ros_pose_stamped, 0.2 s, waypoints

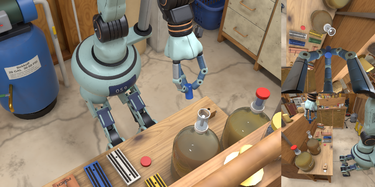R 510 -60 454, 36 -4 -93, 92 -11 37, 15, tips 0 -15 146, 13 8 146, -13 7 146. Base. Camera 939 -483 1094, -56 35 -75, 55 84 -1
pose: {position: {x: 0.5097, y: -0.0600, z: 0.4539}, orientation: {x: 0.734, y: 0.653, z: 0.126, w: 0.137}}
gripper: {position: 0.0147}
thumb: {thumb_x: 0.0000, thumb_y: -0.0151, thumb_z: 0.1459}
index: {index_x: 0.0134, index_y: 0.0079, index_z: 0.1459}
middle: {middle_x: -0.0135, middle_y: 0.0075, middle_z: 0.1456}
base: {forward: 0.0000, left: 0.0000, turn_left: 0.000}

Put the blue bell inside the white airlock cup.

pose: {position: {x: 0.5376, y: -0.0341, z: 0.4493}, orientation: {x: 0.710, y: 0.698, z: 0.063, w: 0.073}}
gripper: {position: 0.0005}
thumb: {thumb_x: 0.0000, thumb_y: -0.0030, thumb_z: 0.1399}
index: {index_x: -0.0025, index_y: -0.0017, index_z: 0.1362}
middle: {middle_x: 0.0017, middle_y: -0.0008, middle_z: 0.1368}
base: {forward: -0.0001, left: 0.0001, turn_left: 0.000}
